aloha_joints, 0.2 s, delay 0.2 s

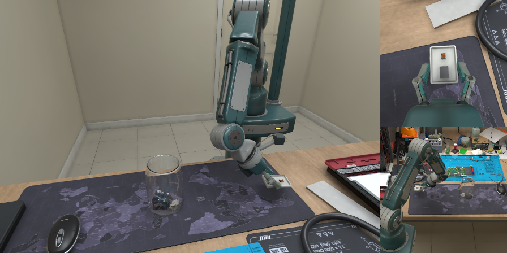R joints 28 45 105 49 62 31, 473 -93 808, 8 71 -70, 100 -9 1, 49. Camera 964 -401 1232, -89 12 -44, 14 99 0
[0.494, 0.785, 1.830, 0.849, 1.083, 0.535, 0.71]

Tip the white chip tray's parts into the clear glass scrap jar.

[0.618, 0.683, 1.775, 0.768, 1.208, 0.643, 0.60]
